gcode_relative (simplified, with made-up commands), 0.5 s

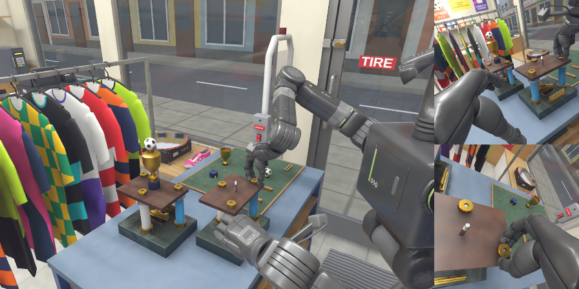R 408 -156 1103, 0 -1 -100, 45 -89 1, 22, tips 11 27 124, 23 65 126, 5 64 126, -10 43 56, -22 42 51. L 475 175 1138, -10 -56 -82, -64 67 -38, 96, tips 15 12 123, 21 -106 124, 4 -106 125, -13 -107 122, -28 -104 102. Base. Camera 563 691 1606, -3 -91 -40, -100 3 0

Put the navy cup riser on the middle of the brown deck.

T1 G91 G1 X8.0 Y-21.9 Z30.9 A-0.1 B0.0 C2.4 S49.2
T1 M100 (thumb) 3.0 -12.8 0.0
T1 M100 (index) -0.1 14.0 -1.0
T1 M100 (middle) 1.0 14.0 -1.2
T1 M100 (ring) 0.2 -3.6 8.8
T1 M100 (little) 0.6 -1.6 7.7
T2 G91 G1 X-0.4 Y0.7 Z0.0
M100 (base) 0.1 0.1 0.0
